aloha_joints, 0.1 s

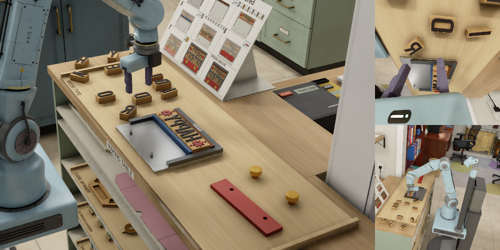R joints -26 13 -19 116 -12 61 61, 457 65 95, 0 -1 -100, 96 29 0, 59. Torso joints 399. Camera -199 -1320 860, 43 75 -51, 88 -48 3
[-0.446, 0.228, -0.325, 2.023, -0.208, 1.059, 1.070, 0.82, 0.399]

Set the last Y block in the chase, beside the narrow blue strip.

[-0.518, 0.273, -0.263, 1.946, -0.212, 1.090, 1.082, 0.82, 0.399]
